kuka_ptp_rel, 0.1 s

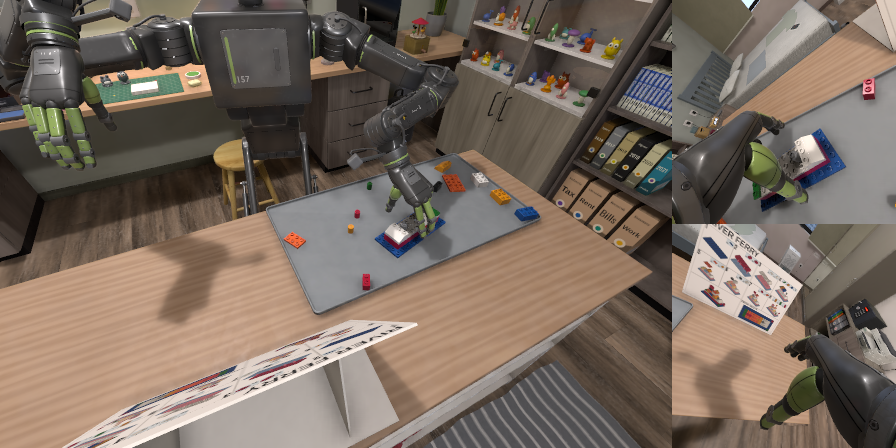R joints 89 57 -56 111 -108 98 -133, 485 -261 1116, 0 0 -100, 100 0 0, 96, tips 15 -12 123, 21 106 124, 4 106 125, -13 107 122, -28 104 102. L joints 61 56 -70 109 34 -88 79, 515 317 872, 1 9 -100, -87 -50 -5, 96, tips 16 11 124, 23 -105 125, 6 -101 126, -10 -40 66, -21 -39 60. Torso joints 391. Base. Camera 1009 51 1390, -69 13 -71, 17 99 1

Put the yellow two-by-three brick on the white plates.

; hold
